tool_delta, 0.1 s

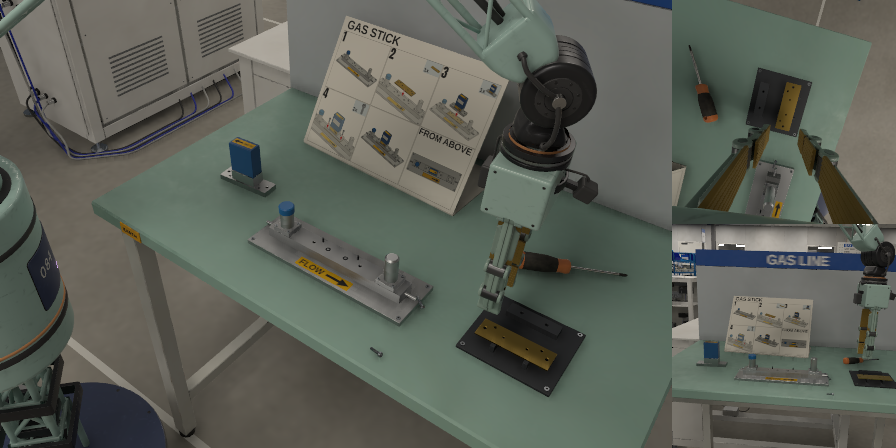R 249 685 690, -3 100 1, -51 -1 -86, 56. Camera 1692, 0 63 77, 100 0 0

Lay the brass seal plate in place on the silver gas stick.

R540503527500504512500
